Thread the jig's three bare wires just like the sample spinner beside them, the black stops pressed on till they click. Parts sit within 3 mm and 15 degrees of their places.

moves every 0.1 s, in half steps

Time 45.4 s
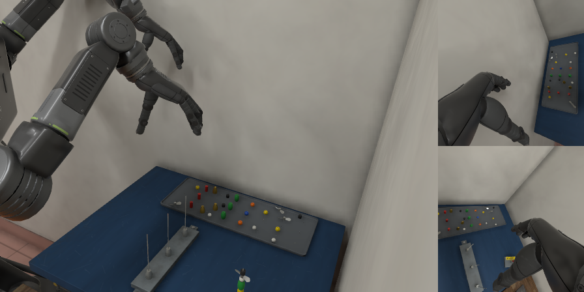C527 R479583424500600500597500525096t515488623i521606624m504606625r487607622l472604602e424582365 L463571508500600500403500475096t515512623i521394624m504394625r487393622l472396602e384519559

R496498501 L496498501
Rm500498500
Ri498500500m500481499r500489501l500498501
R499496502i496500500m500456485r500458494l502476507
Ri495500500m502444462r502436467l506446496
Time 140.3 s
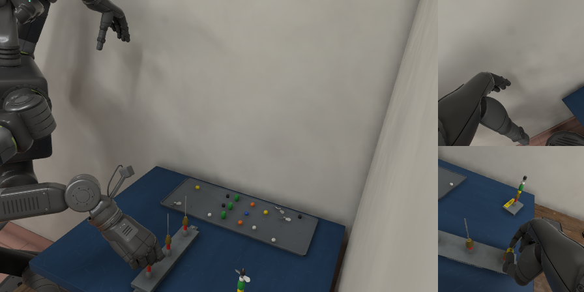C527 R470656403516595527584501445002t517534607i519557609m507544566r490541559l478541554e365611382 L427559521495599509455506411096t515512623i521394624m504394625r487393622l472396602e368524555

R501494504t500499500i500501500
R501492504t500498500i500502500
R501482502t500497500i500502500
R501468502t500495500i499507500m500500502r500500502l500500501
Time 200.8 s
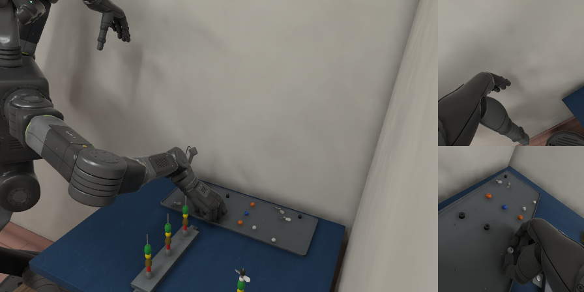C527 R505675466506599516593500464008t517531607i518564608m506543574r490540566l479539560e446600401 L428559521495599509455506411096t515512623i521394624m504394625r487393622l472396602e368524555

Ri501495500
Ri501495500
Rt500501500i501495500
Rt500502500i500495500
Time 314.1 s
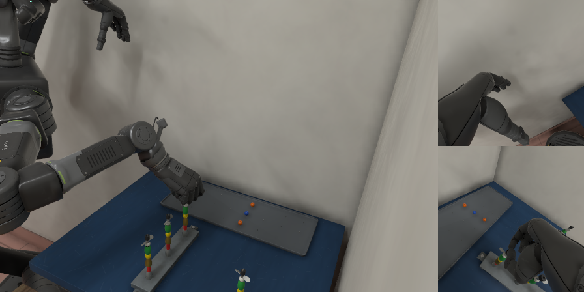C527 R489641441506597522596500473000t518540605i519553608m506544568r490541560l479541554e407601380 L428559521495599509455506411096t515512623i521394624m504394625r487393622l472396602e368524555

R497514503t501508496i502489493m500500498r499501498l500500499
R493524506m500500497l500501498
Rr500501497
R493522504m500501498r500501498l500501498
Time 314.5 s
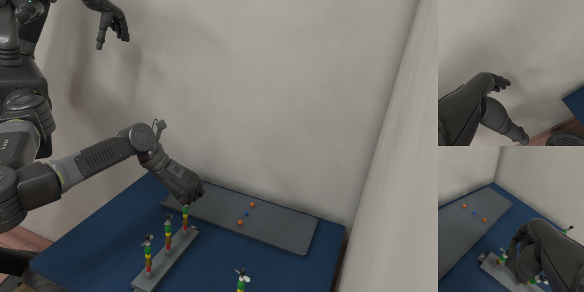C527 R489642441508597522596499473000t518543602i519554607m506544565r490542557l478541552e407601380 L427559521495599509455506411096t515512623i521394624m504394625r487393622l472396602e368524555

Rm500501498r500501498
hold
R493520504t501505500
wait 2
R493514504t501503501i502491496m500500501r500500501
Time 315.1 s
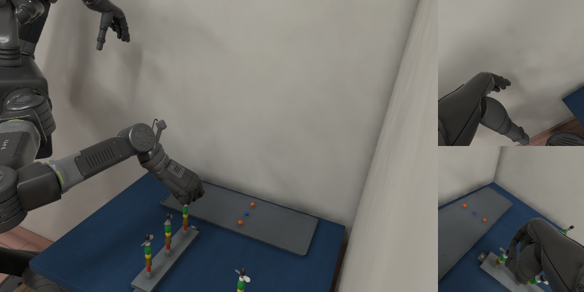C527 R489642441508597522596499473000t517543601i519554607m506545563r490543556l478542551e407601380 L427559521495599509455506411096t515512623i521394624m504394625r487393622l472396602e368524555

R493504504t500497503i500499499m500500502r500499502l501498503
R493500506t500490504i498507500m500499509r500498505l501498506
Rt499489505i496509501m500500508r500498508l501498507
R497504505t500487506i498509501m500500506
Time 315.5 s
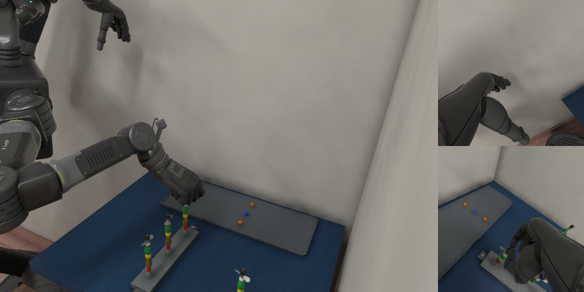C527 R488642441506597522596500473000t518536604i519559607m506544570r490541561l479540557e407601380 L428559521495599509455506411096t515512623i521394624m504394625r487393622l472396602e368524555

R501510502t500492503i499505501m500500502r500499505l500499503
R501510502t500498500i500501500m500500502r500500502
R501506502r500500501l500500501
Rm500500502
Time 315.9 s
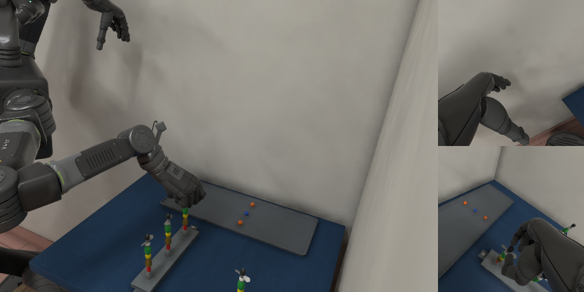C527 R488643441506597522596500473009t517530607i518564608m506544573r490540566l478539560e407600380 L427559521495599509455506411096t515512623i521394624m504394625r487393622l472396602e368524555

Rm500499501
hold
Rt500503500i500496500
Rt500505500i500495500
Ri500495500
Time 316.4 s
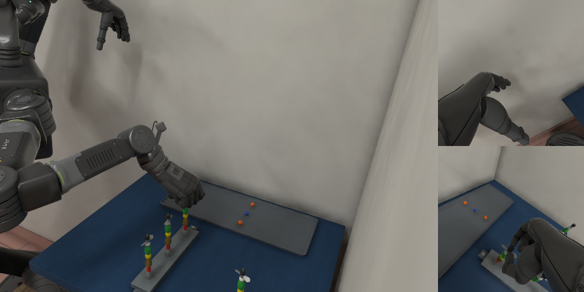C527 R488643441506597522596500473003t517534607i518560608m506543574r490540566l478539560e407600380 L427559521495599509455506411096t515512623i521394624m504394625r487393622l472396602e368524555

Ri501495500
Ri501495500
Rt500498499i500499499
Rt500500498i500498498m500500498r500500498l500500498
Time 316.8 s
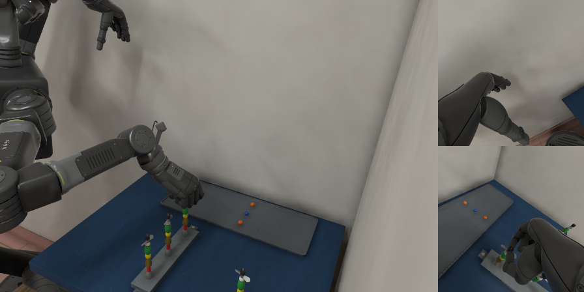C527 R488643441506597522596500473001t517534606i518557608m506543574r490540566l478539560e407600380 L427559521495599509455506411096t515512623i521394624m504394625r487393622l472396602e368524555

Rt501501498m500500497r500500497l501500497
Rt501503499i501496498m500500497
Rm500500497r500500497l501501497
Rt500502500m500500497r500500497
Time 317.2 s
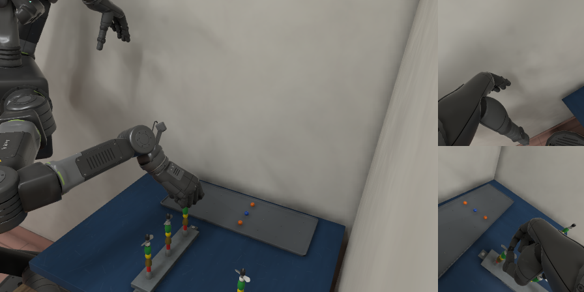C527 R488643441506597522596500473000t518535605i519557607m506543571r490540563l479539557e407600380 L427559521495599509455506411096t515512623i521394624m504394625r487393622l472396602e368524555

Rm500500497l500500498
Rm500500497r500501498l500500498
R499494502t500502499r500501498
R501490502i500496499m500501498l500501498
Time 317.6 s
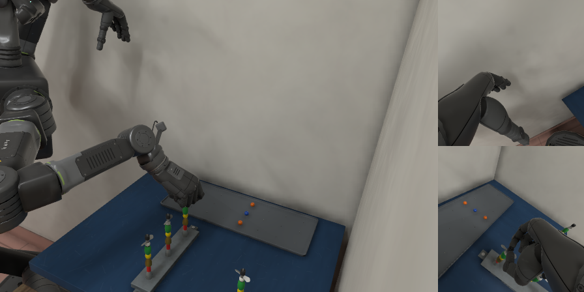C527 R488643441506597522596500473000t517535606i519557608m506543567r490541559l479540554e407600380 L427559521495599509455506411096t515512623i521394624m504394625r487393622l472396602e368524555

Rr500501498
hold
hold
R501502502i500498498
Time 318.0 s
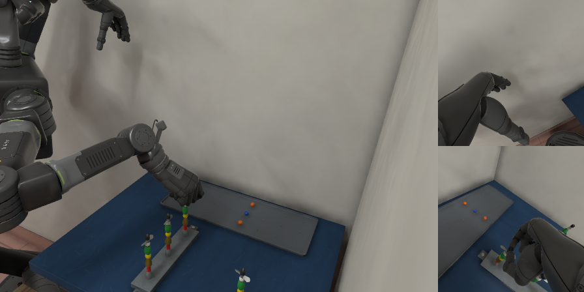C527 R488642441506597522596500473001t517535606i518556608m506544566r490542558l478541553e407600380 L427559521495599509455506411096t515512623i521394624m504394625r487393622l472396602e368524555

R501504502t500501500i500499500
R501496502t500499500i500501500
R501486504t500498500i500501500
R499486504t500498500i500502500
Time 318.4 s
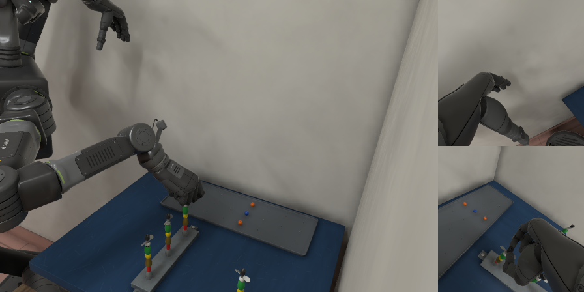C527 R488642441506597522596500473003t517533606i518558608m506544566r490542558l478541553e407600380 L427559521495599509455506411096t515512623i521394624m504394625r487393622l472396602e368524555

Rt500497500i500503500
R499498502498500501500t500497500i499503500
Rt500499500i499504500m500499503r500500502l500500502
Rm500499505r500498503
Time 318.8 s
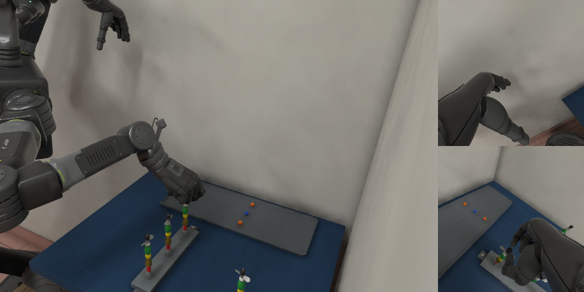C527 R488641441506598521596500473007t517531606i518562608m506544567r490542559l478541554e407600380 L427559521495599509455506411096t515512623i521394624m504394625r487393622l472396602e368524555

Rt500505501i501494500m500499508r500498508l500498507
Ri501494499m500500506
Rt500504500i501494499
Rt500503500i500494500
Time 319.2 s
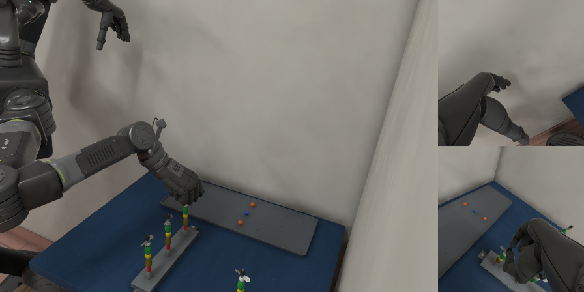C527 R488641441506598521596500473000t517535607i519557608m506543574r490540566l478539560e407600380 L427559521495599509455506411096t515512623i521394624m504394625r487393622l472396602e368524555

Ri500499500
Rt500498500
Rt501501497i501496496m500500499r500500499l501501499
Rt501505496i502492495m500500497r500500497l501500497
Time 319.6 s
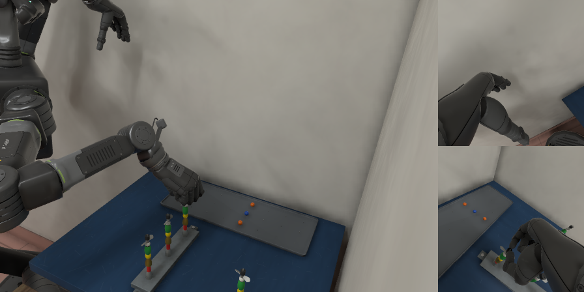C527 R488641441506598521596500473000t518535606i519556608m506543574r490540566l478539560e407600380 L427559521495599509455506411096t515512623i521394624m504394625r487393622l472396602e368524555

Rt501509494i502489493l501500497
Rt501509496m500500497r500500497l501500497
Rt501510495i502488493m500500497r500500497l501500497
Rm500500497r500500497
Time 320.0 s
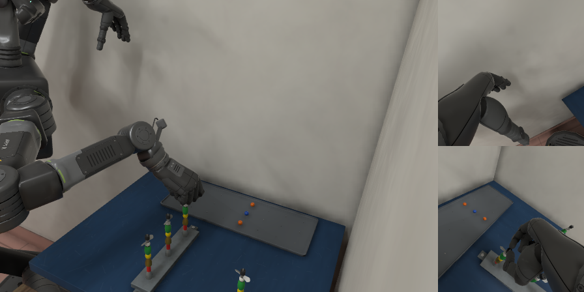C527 R488641441506598521596500473000t518536605i519556608m507543570r490540562l480539556e407600380 L427559521495599509455506411096t515512623i521394624m504394625r487393622l472396602e368524555

R501500504m500500497r500500497l500500498
R501504504m500500497r500500497l500500498
R501510504
R499520504m500500497r500501498l500501498e495506497
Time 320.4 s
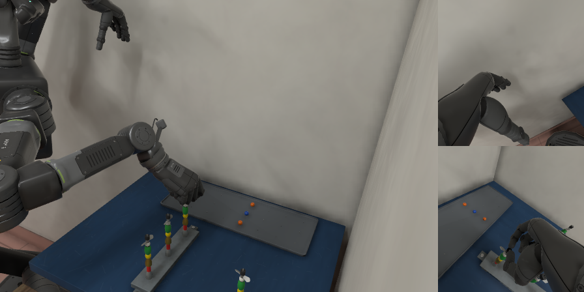C527 R488642441507597521596499473000t517535605i520556608m507543566r491540559l479539553e407600380 L427558521495599509455506411096t515512623i521394624m504394625r487393622l472396602e368524555

R499526504
hold
Rm500501498r499501499l500501499
hold
hold
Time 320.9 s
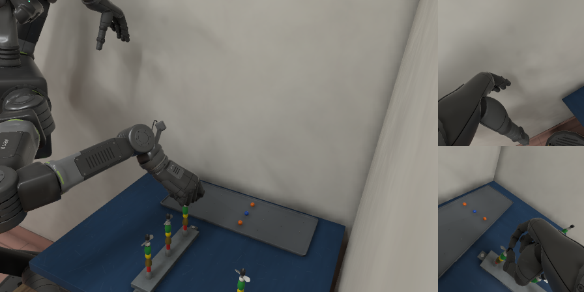C527 R488643441507597522596499473000t517536604i520556607m507544563r490541557l479541552e407601380 L427559521495599509455506411096t515512623i521394624m504394625r487393622l472396602e368524555

R501508504t501505499i500494498
R501502504t500500501i500499500m500499501r501500500l500499500
Rt500499500i500501500
R499506504t500498500i500502500
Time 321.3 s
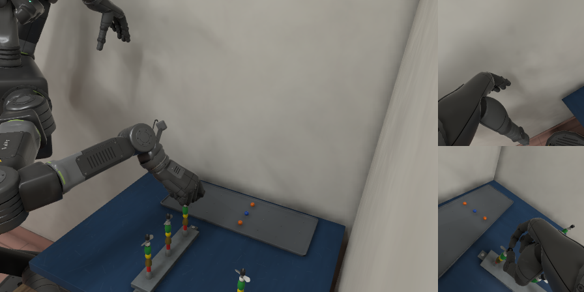C527 R488643441506597521596500473000t517535604i520557607m507544564r491541557l478540552e407601380 L428559521495599509455506411096t515512623i521394624m504394625r487393622l472396602e368524555

Rt500497500i500503500
Rt500496501i500503500
Rt500497500i500503500
R501498502t500499500i499504500m500500504r499499502l501500503
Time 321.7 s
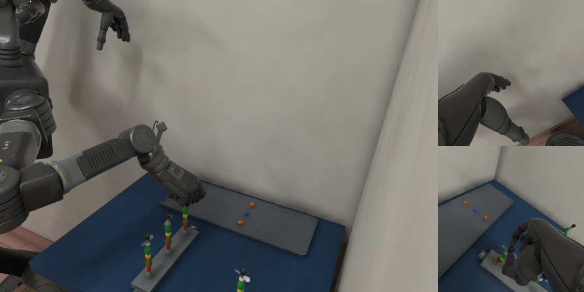C527 R488643441506598521596500473005t517531605i520560607m507543564r491541557l478540552e407601380 L427559521495599509455506411096t515512623i521394624m504394625r487393622l472396602e368524555

Rt500500501i498503500m500500506r499499506
Rt500503502i498496501m500500510r499499509l500499508
Rt501504501i499496500l500499506
Ri500495500
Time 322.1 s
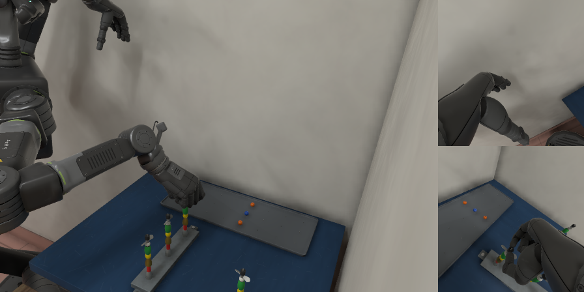C527 R488643441506598521596500473002t517534606i518559608m507543574r490540566l479539559e407601380 L427559521495599509455506411096t515512623i521394624m504394625r487393622l472396602e368524555

Rt500504500i500495500
Rt500498500
Rt500499499i500499499
Rt501501498i501498497m500500498r500501498l500501499
Rm500500497r500500497l501500497
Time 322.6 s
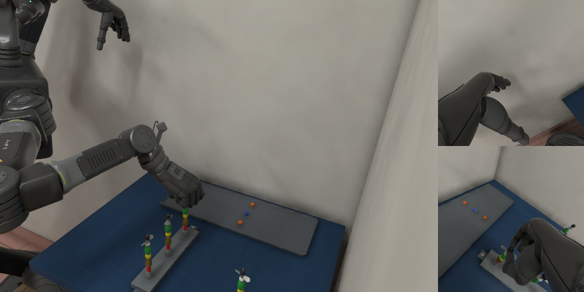C527 R488643441506598521596500473001t518533606i519557608m507543574r490540566l479539559e407601380 L428559521495599509455506411096t515512623i521394624m504394625r487393622l472396602e368524555

Rt500503499i500497499
Ri500497499m500500497r500500497l501500497
Rm500500497r500500497
Rt500503499i501496498m500500497l500500498
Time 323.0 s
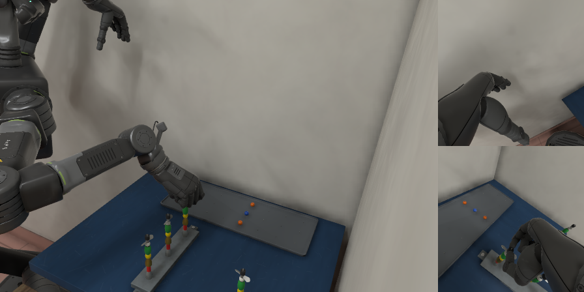C527 R488643441506598521596500473000t518535606i519556608m507543570r490540562l479539556e407601380 L427559521495599509455506411096t515512623i521394624m504394625r487393622l472396602e368524555

R501496504m500500497r500500497l500501498
R501492504m500500497
R499490504r500501498
R499490502m500501498l500501499
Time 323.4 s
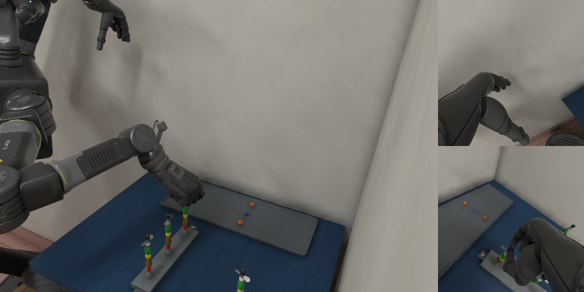C527 R488643441506598521596500473000t517535606i519556608m507543567r490540560l479540554e407601380 L427559521495599509455506411096t515512623i521394624m504394625r487393622l472396602e368524555

R499494502
Rr500501499
hold
Ri500497499
R501500502t500501500i500499500
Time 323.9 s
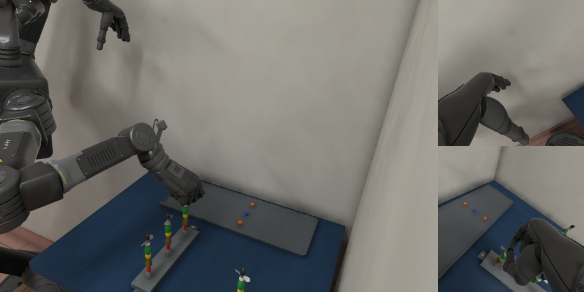C527 R488642441506598521596500473000t518535606i519556608m507544565r490541559l478541553e407601380 L427559521495599509455506411096t515512623i521394624m504394625r487393622l472396602e368524555

Rt500499500i500501500r500499500
Rt500498500i500502500
Rt500497501i500503500
R501496502t500497500i500503500
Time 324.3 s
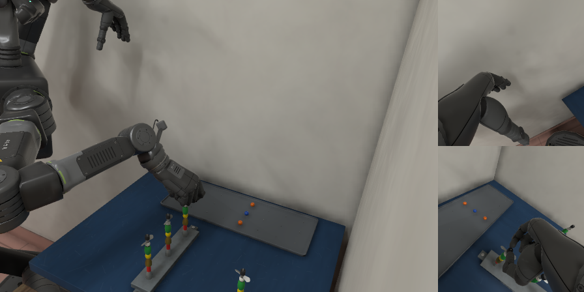C527 R488642441506598521596500473003t517534606i519558608m507544565r490540559l478541553e407601380 L427559521495599509455506411096t515512623i521394624m504394625r487393622l472396602e368524555

R501492502t500494501i499507500m500500502r500500502l500500502
R501482502t500493500i499508500m500499505r500499503l500499504
R501474504t500495501m500500506r500498503
R499460504t500498500m499500506r500500502l500499503
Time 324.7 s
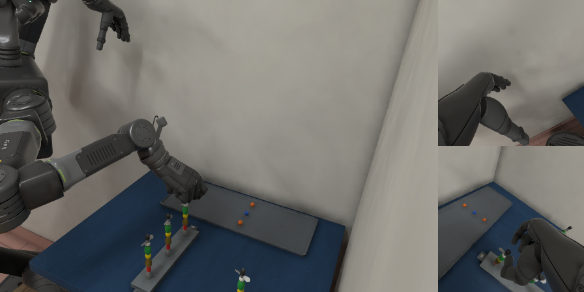C527 R488639441506598521596500473014t517527606i518567608m507544571r490539562l478540557e408600380 L427559521495599509455506411096t515512623i521394624m504394625r487393622l472396602e368524555

R493450506r500500502l501499503
R479434508r500500502e502508501
R464424513m500500501r500500502e503512503
R455422515r500500502
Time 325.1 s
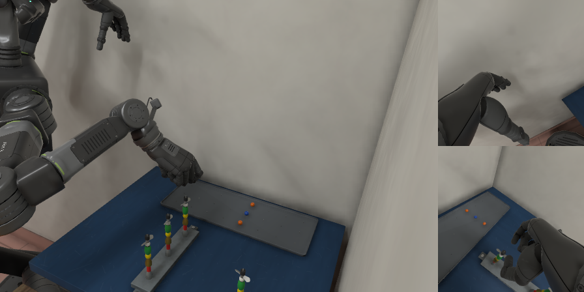C527 R484626442507597521596500473014t517527606i518567608m506544574r490539564l479539559e408602380 L427559521495599509455506411096t515512623i521394624m504394625r487393622l472396602e368524555

R455426517
R463440515r500501501
R472454512r500501501
R483476507
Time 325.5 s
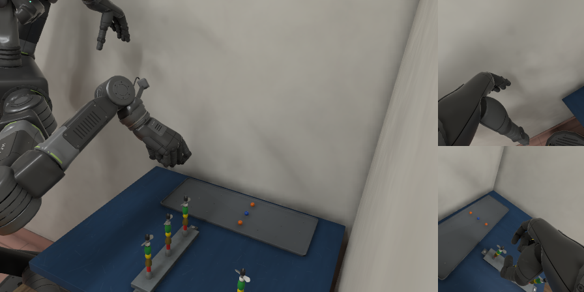C527 R477616444507598521596500473014t517527606i518567608m506544574r490540566l479539559e410601381 L427559521495599509455506411096t515512623i521394624m504394625r487393622l472396602e368524555

hold
hold
R501498504
hold
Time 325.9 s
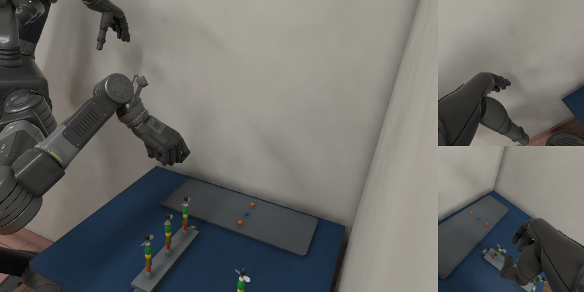C527 R476615444506598521596500473014t517527606i518567608m506544574r490540566l479539559e411601381 L427559521495599509455506411096t515512623i521394624m504394625r487393622l472396602e368524555

hold
hold
R501498502
hold
